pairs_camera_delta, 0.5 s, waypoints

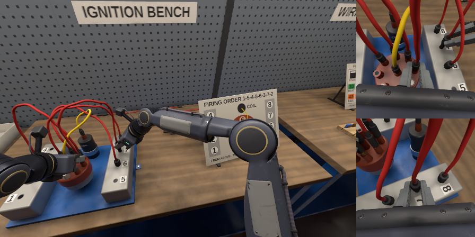R -247 106 611, -70 51 50, 14 -59 79, 19. L -344 139 502, 1 14 99, 100 1 -1, 14. Base. Camera 1434, 0 -80 -60

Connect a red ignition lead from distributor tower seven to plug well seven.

R: position x=+1 y=+11 z=+8 rotation rx=-0.4 ry=+0.2 rz=-0.3 grip=-19 | L: position x=+0 y=+8 z=+6 rotation rx=-0.3 ry=+0.0 rz=+0.0 grip=-14 | base forward=+0 left=+0 turn_left=+0.0
